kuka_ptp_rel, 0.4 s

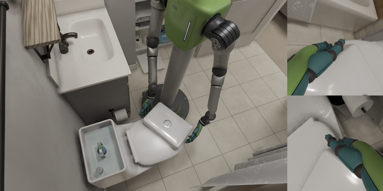R joints 9 -2 -60 50 -27 -21 166, 383 141 94, 27 87 -41, 50 -49 -71, 17, tips 69 88 87, 30 116 117, 6 124 124, -19 116 118, -43 98 103. L joints -24 4 34 61 106 -35 -11, 254 408 93, 72 -57 -39, -34 -78 52, 17, tips 69 -87 86, 30 -116 117, 6 -123 124, -19 -117 118, -43 -99 102. Camera 759 494 1364, -31 -36 -88, -79 61 3

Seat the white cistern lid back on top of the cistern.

R: PTP_REL {A1 1.11, A2 -1.60, A3 -3.03, A4 -2.05, A5 -2.74, A6 0.76, A7 5.74}
L: PTP_REL {A1 0.15, A2 -1.38, A3 -1.22, A4 0.78, A5 -0.26, A6 -0.22, A7 -0.20}
